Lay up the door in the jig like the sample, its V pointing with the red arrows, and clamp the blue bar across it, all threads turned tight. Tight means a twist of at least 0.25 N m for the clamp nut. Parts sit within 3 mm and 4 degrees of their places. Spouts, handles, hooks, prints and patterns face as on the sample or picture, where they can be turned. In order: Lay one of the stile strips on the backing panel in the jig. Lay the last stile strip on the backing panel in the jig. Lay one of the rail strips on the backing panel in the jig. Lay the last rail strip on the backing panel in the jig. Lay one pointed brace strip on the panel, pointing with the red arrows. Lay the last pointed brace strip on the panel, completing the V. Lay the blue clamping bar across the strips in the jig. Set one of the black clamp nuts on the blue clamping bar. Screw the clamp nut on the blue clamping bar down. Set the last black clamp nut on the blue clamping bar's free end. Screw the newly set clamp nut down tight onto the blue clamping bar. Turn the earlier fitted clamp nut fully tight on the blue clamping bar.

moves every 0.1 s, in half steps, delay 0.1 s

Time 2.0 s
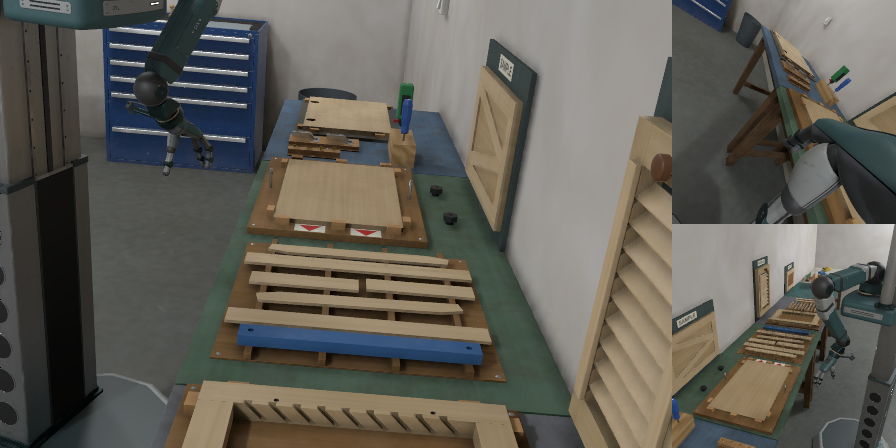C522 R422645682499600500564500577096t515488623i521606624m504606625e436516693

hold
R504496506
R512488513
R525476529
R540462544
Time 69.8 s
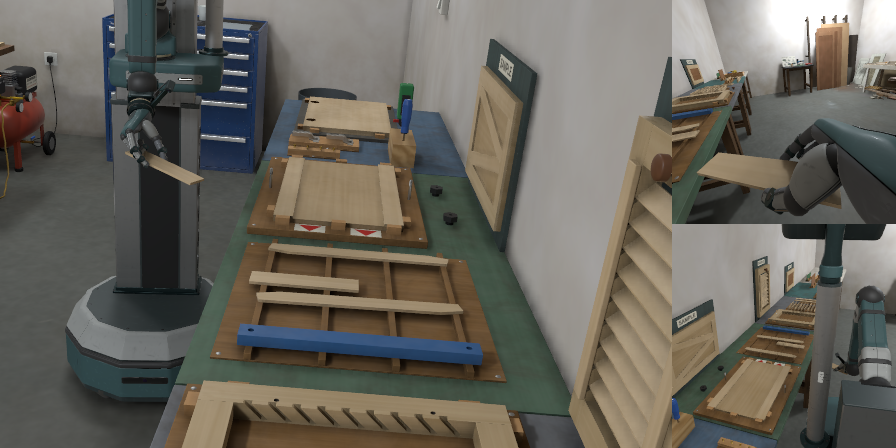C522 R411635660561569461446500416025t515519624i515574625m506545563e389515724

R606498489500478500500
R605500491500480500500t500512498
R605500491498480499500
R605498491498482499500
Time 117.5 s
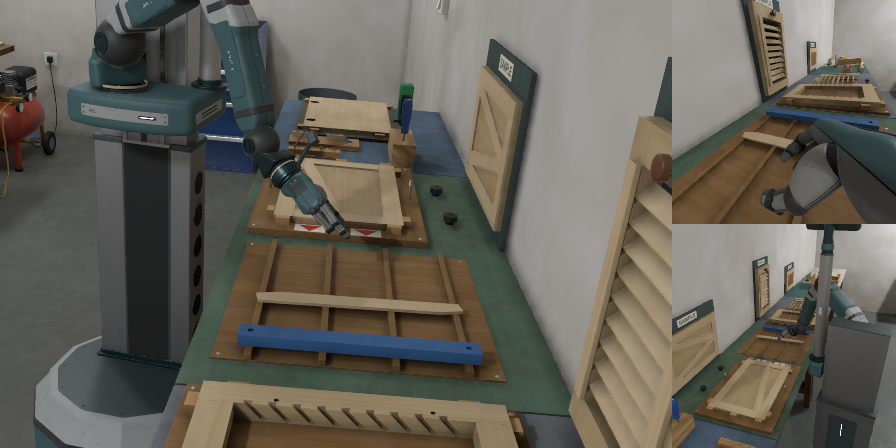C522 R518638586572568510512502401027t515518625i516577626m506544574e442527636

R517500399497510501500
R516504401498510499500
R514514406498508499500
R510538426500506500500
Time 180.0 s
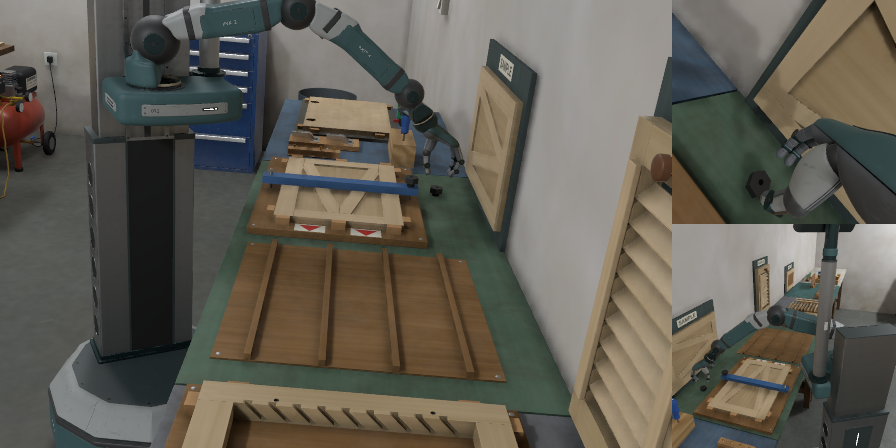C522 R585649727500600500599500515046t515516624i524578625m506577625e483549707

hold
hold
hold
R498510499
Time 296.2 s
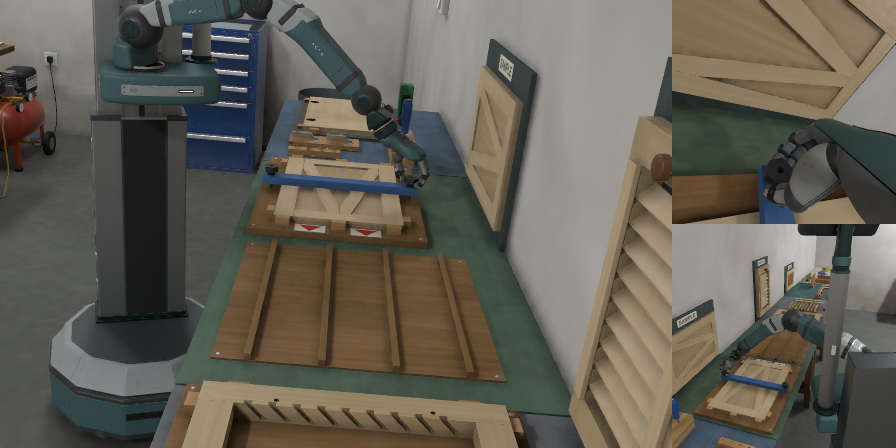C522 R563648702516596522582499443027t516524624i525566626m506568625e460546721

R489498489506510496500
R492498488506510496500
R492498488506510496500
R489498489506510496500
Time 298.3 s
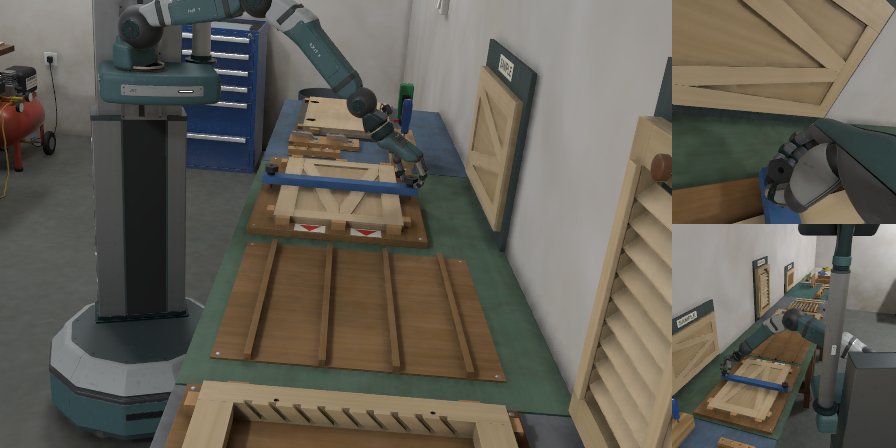C522 R563648702523594526577498437027t515525624i524567626m505568625e459545721

hold
Rt503518495i498489497m501491497
Rt500502500i500499500m500499500
Rt500498500i500502500m500502500
Rt500496500i500504500m499504500
R498500499t501492499i499509499m500508499
Rt501492500i499510499m501510500
Rt501495500i500506499m501505500
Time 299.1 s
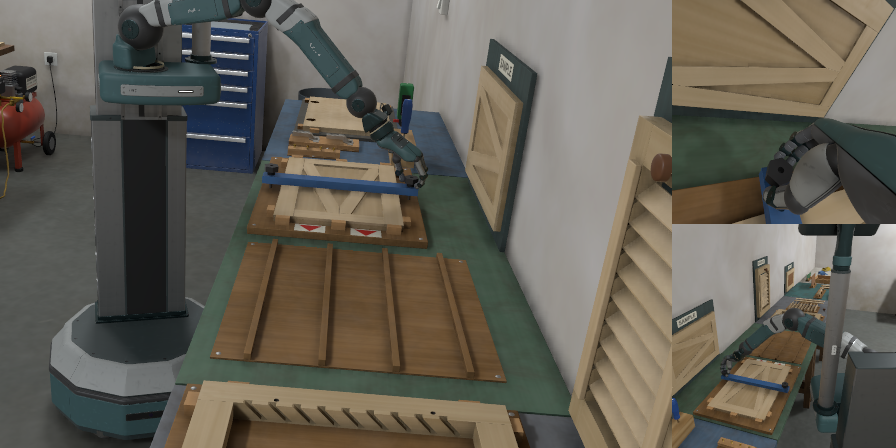C522 R563648702524594526577498436037t514520624i524572626m505573625e459545721

Rt500499500i500501499m501500500
R499498497t500501500i500499500
R493498491
R492500488497496503500
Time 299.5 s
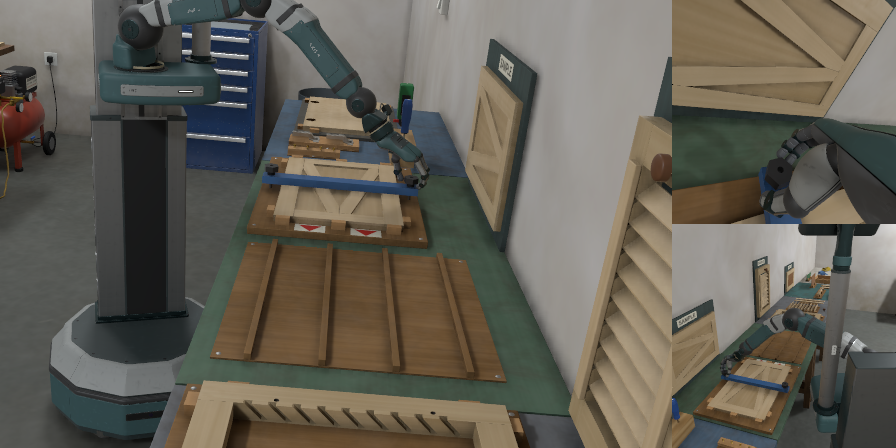C522 R563648702524594526577498436046t515516624i524577625m506577625e459545721

R498498495490488504500i500499500
R501498503483478506500
R502498505480474507500
R502500505478474506500
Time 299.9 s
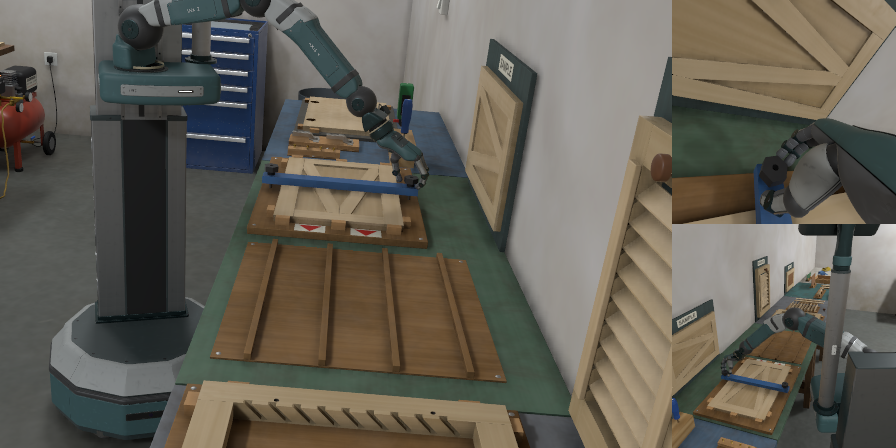C522 R562647700519596521582496443045t515516624i524577625m506577625e459545721

R502500505478472506500
R504500506478472506500
R504498506478474506500
R502500505480474507500
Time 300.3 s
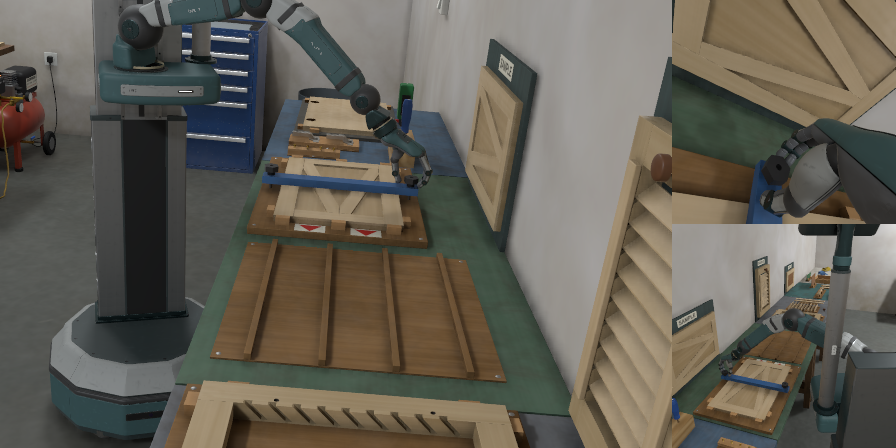C522 R562648701511599507592493463045t515516624i524577625m506577625e460546722

R502500505478472506500
R502500505478472506500
R502500505480474507500
R501500507480474507500
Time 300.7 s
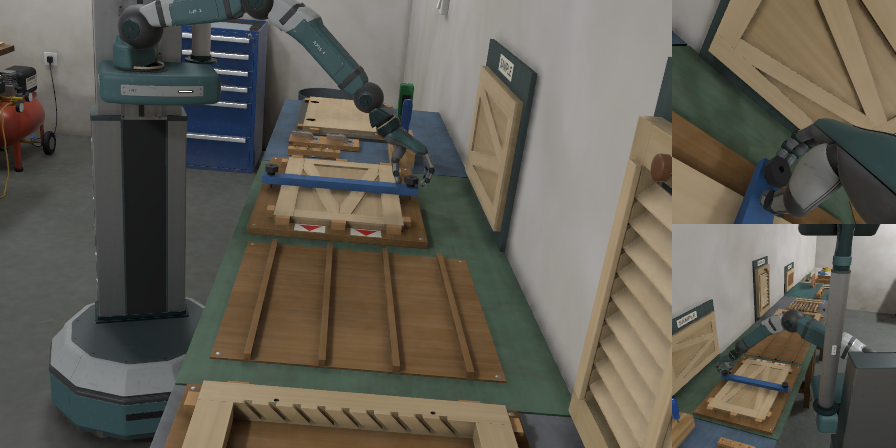C522 R563648701506600493598493484045t515516624i524577625m506577625e460546723

R501498507479472504500
R501498507479472504500
R500500504481474505500
R501500503485480505500
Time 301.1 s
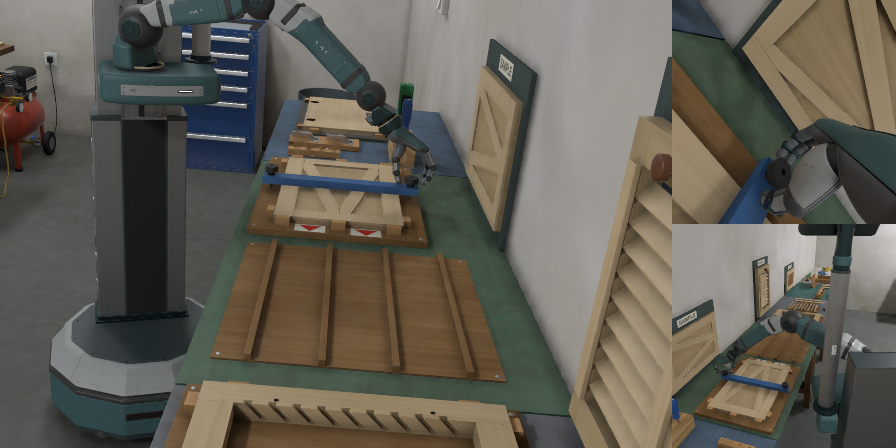C522 R563647702505597478600496506045t515516624i524577625m506577625e461547724

R501500503490486503500
R499500502493492501500
hold
hold
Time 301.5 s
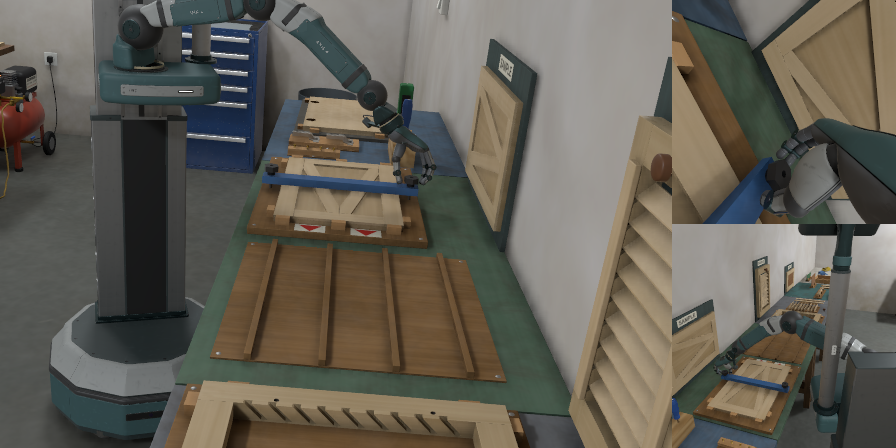C522 R563648703505595470599500517045t515516624i524577625m506577625e461547725

Rt500504500i500496500m500496500
Rt500511500i500488500m500488500
Rt500511500
Rt500511500i500490500m500490500
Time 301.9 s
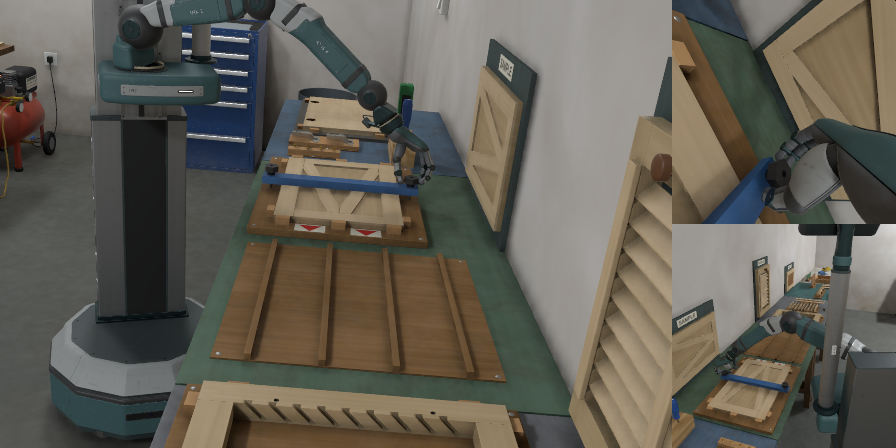C522 R563648703505595470598500517033t515522624i524570625m506570625e461547725

Rt500504499i500498499m500498499
Rt502518495i499491497m500492496
Rt503531489i498485495m499486493
Rt504536486i497482494m499483492
Rt504536486i497480494m499481493
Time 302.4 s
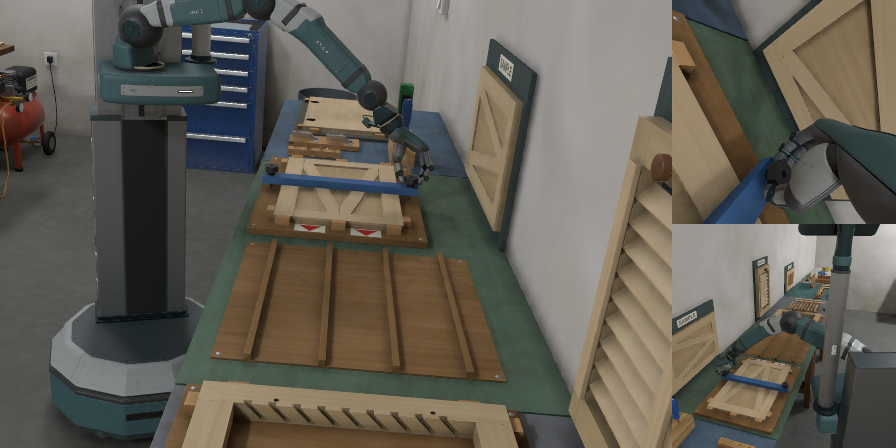C522 R563648703505595470598500517028t515525624i524568625m506568625e461547725

hold
hold
Ri497481494m500482492
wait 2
R501500498506508500500
R501498496514518502500t503535486i497482494
R500498494518522503500
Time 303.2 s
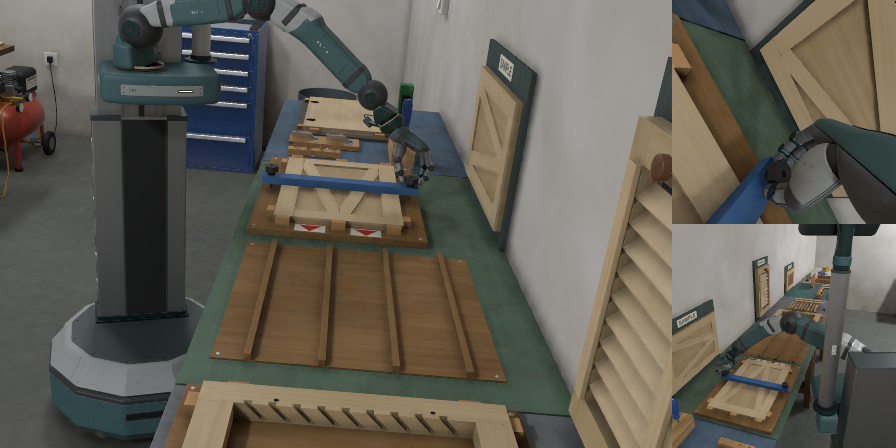C522 R563648703504596473599500513028t515524624i525567625m507567625e461548725

R501498492519524501500t504534487i497483495m498483493
R499498491518524499500
R499498491518526499500t507533488i496485495
R498498488520526499500t509532488i496486495
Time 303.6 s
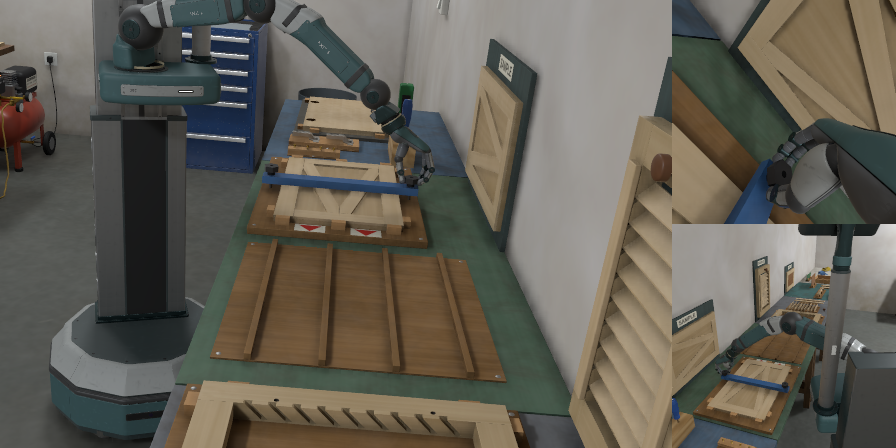C522 R564648703500599486600499496027t510524624i525565625m506568625e461549724

R497498486518526499500t511531489i497487495m499484494
R497498486513522499500t513530489
R496498488512516498500
R497498492507512499500t513531489i496484495
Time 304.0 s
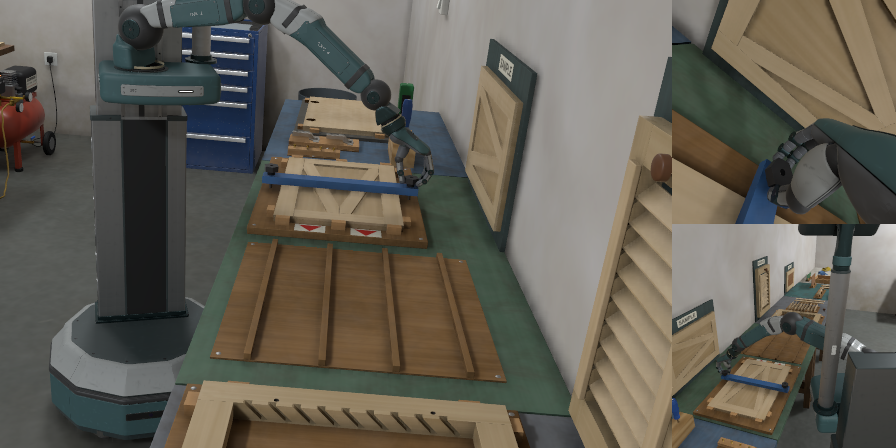C522 R563648702499600497598500480026t511525624i525567625m506566625e461549723

R498498495507510499500t512532488i496482494
R498498495507510499500
R500498496507510499500
R498498495510516497500t513532488
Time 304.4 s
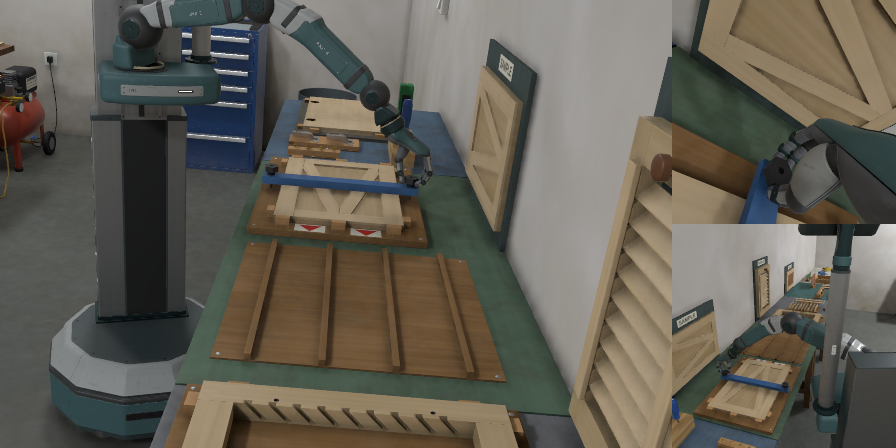C522 R563648702501600502596500473025t511526624i525567625m506566625e461549722

R497498492515522495500t514532488
R495498491517526494500
R495498491516526492500
R494498493514520493500t517531488
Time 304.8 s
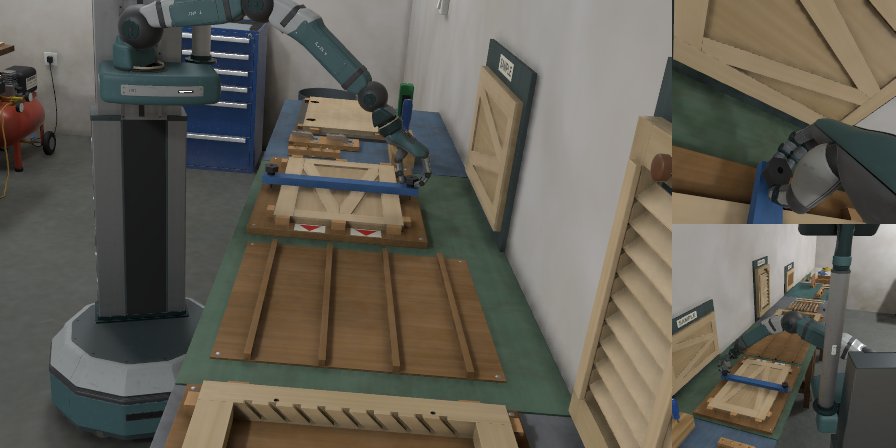C522 R563648701505599512591500459025t509526623i526567625m506566625e460548722

R496498494509514495500
R496498494508510497500t519530489i495482494
R496498494507510499500
R496498494506510496500t521530488
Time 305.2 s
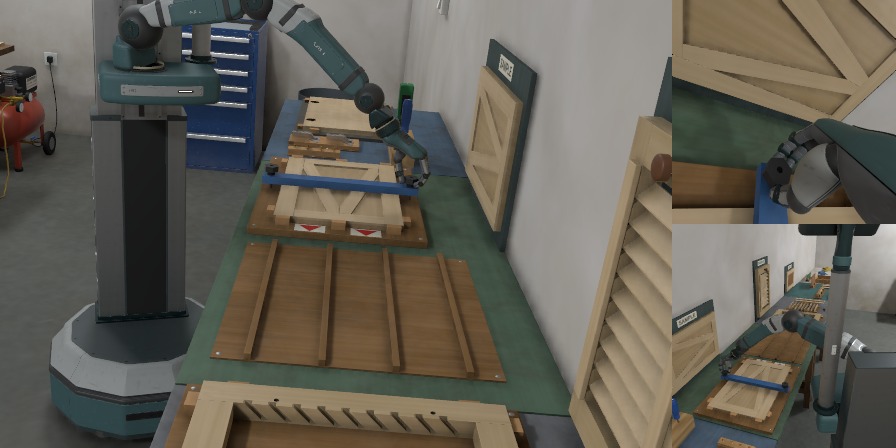C522 R563648701510598517587500451024t508527623i525567625m506566625e460547722

R495500491506510496500
R495500491508510497500
R499498502500498500500
Rt522530488i496480493m499485494
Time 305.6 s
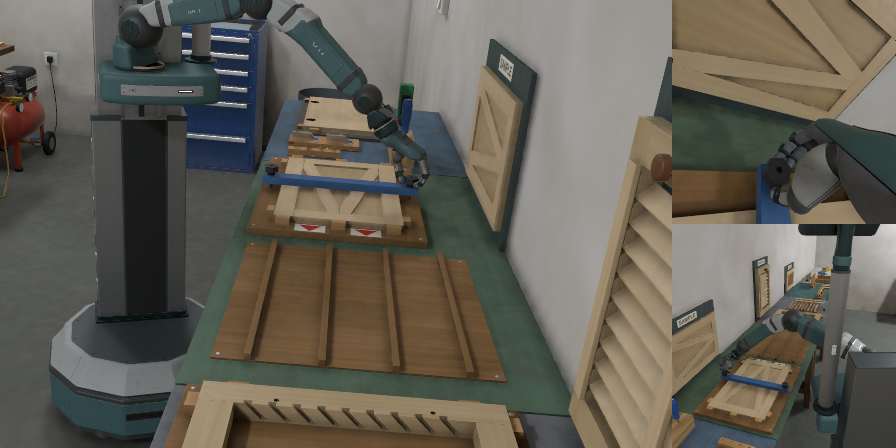C522 R563648701513597520585499447025t507527623i525568626m506567625e460547721

hold
R499498497500502500500
hold
R499500502500500500500 B500500500
hold
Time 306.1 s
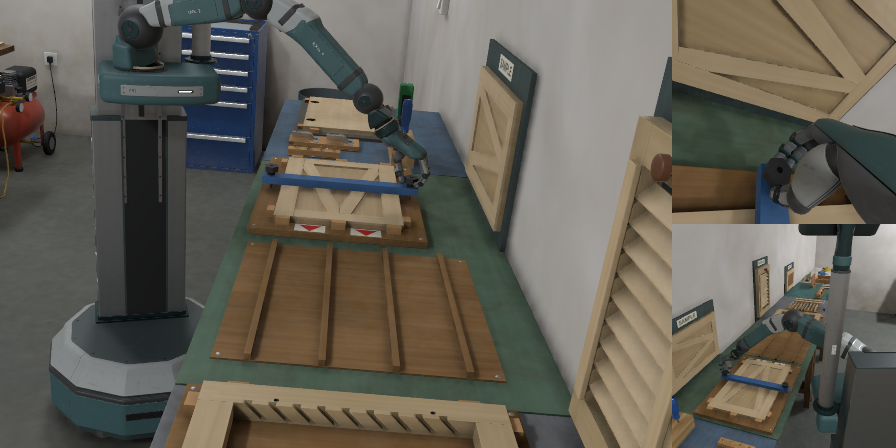C522 R563648701512598518586499449025t508527623i524568626m506567625e460547722

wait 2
Rt514524493i497484495m500488496
Rt507508499i499495499m500496499
Rt500499500i500501500m500501500
Rt501497500i500503500m500503500
R498500499t502495500i500505500m500505500
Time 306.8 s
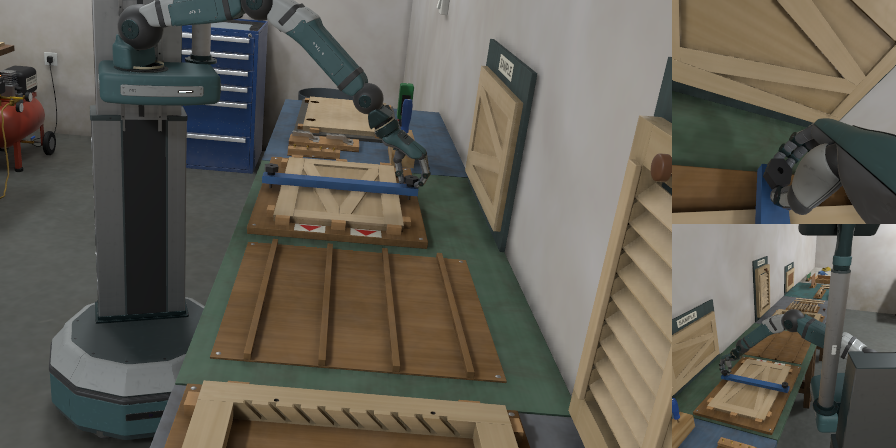C522 R563647702512598518586499450028t506526623i524569626m506568625e460547722

Rt506483500i500516499m500517499
Rt508482501i500514500m500518500
R499500497t506489501i500508500m500509500
Rt504498501
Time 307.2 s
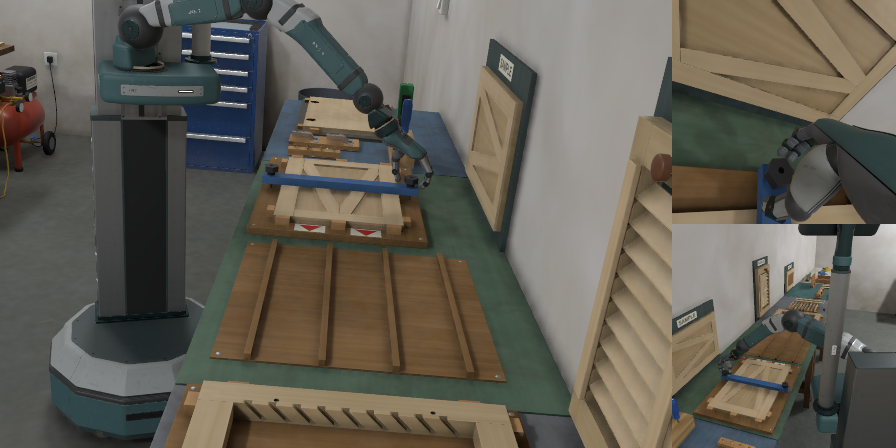C522 R563647702512598518586499449059t512510624i524583626m506585625e460547722

hold
R500498500m501498500
R500486500502502501500
R501470503t500494500i500506500m500506500
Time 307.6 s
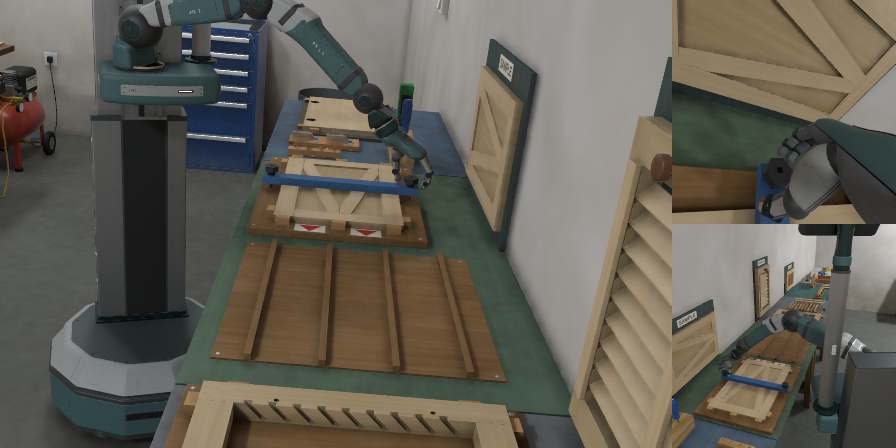C522 R563647701512598518586499449058t515510624i524583626m506583625e460547722

R499448502t500482500i500518500m500518500
R495426502t500479499i499519499m500522500
R476416506495494502500t500484498
R454418512489486506500i500507498
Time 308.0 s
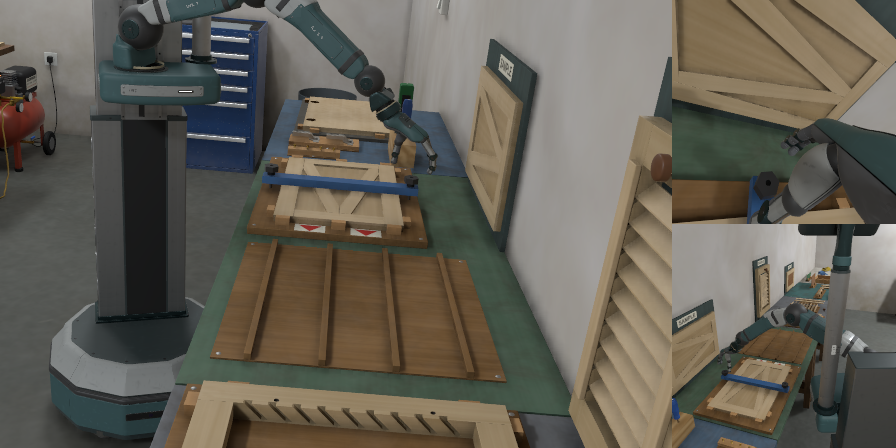C522 R562634702512598519586499449094t515492624i524601626m507602626e457539722

R435434517486478507500
R420450522482474508500
R418462521481474510500
R423468519484476508500
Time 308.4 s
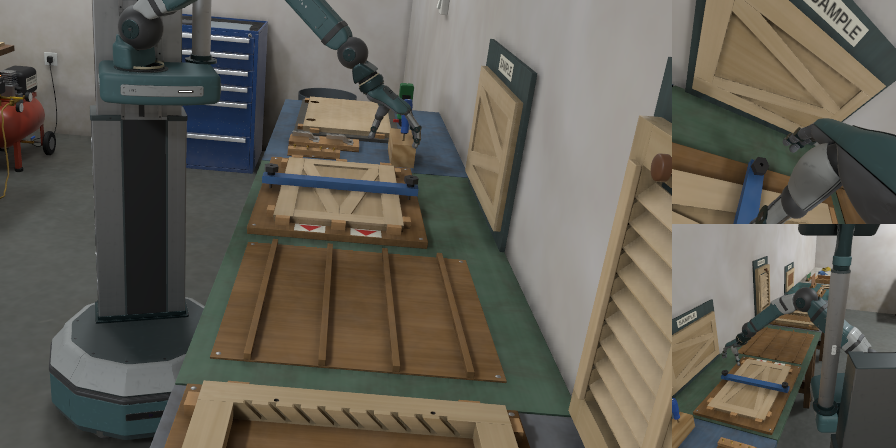C522 R547621705505600508593498464096t515488623i524606624m507606625e447521725

R445480514489482506500
R466488510493488506500
R485494505
R495498502
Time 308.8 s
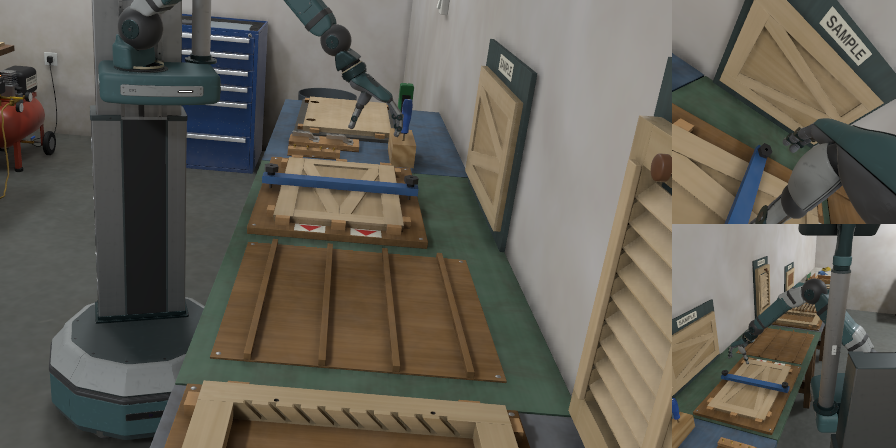C522 R536617708500600501597500475096t515488623i524606624m507606625e439511728

R498500499500500500500
hold
R500500500
hold
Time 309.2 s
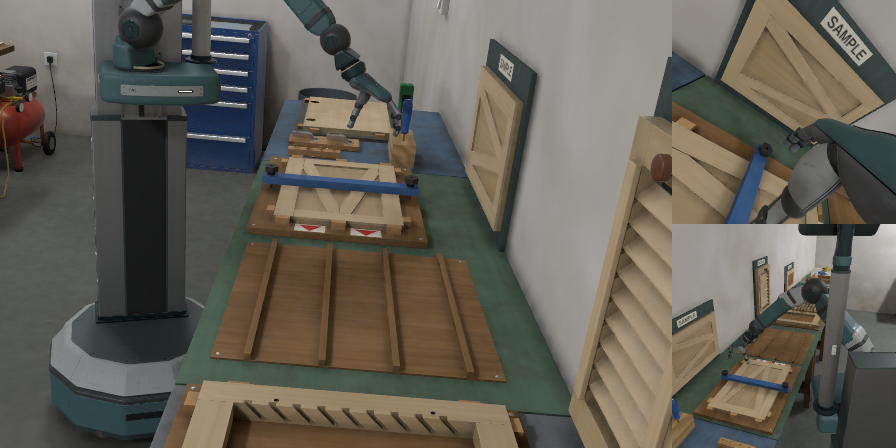C522 R536617708500600500597500475096t515488623i524606624m507606625e439511728

hold
hold
hold
hold
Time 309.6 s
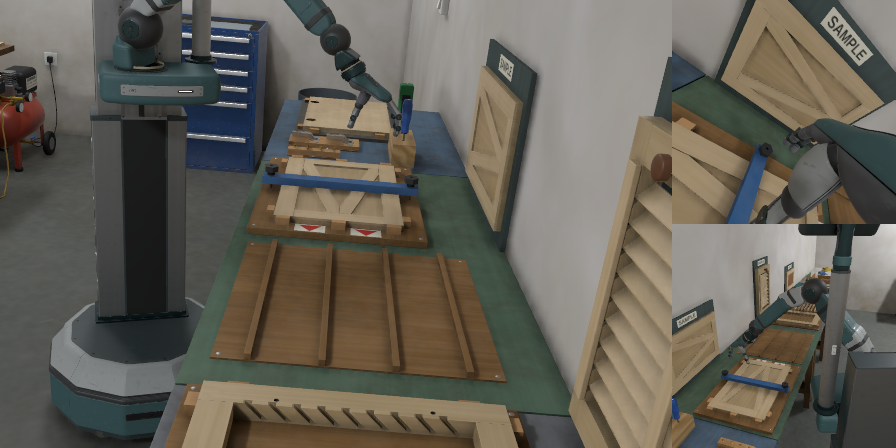C522 R536617708500600501597500475096t515488623i524606624m507606625e439511728

hold
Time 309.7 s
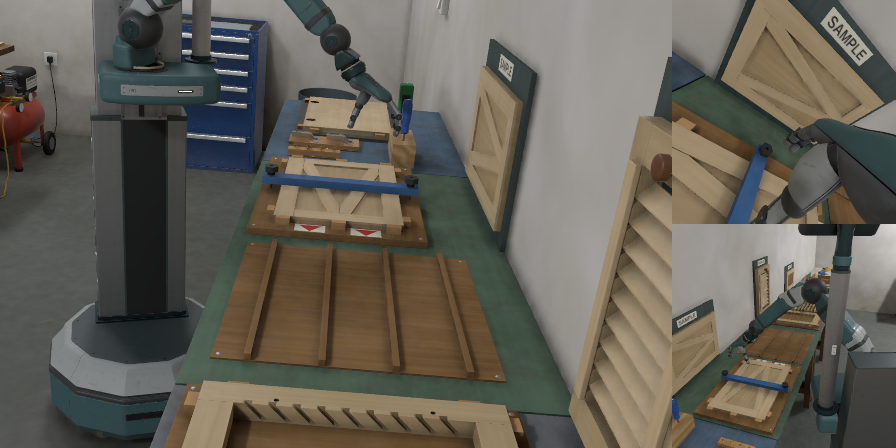C522 R536617708500600501597500475096t515488623i524606624m507606625e439511728

hold
hold
hold
hold
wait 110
done
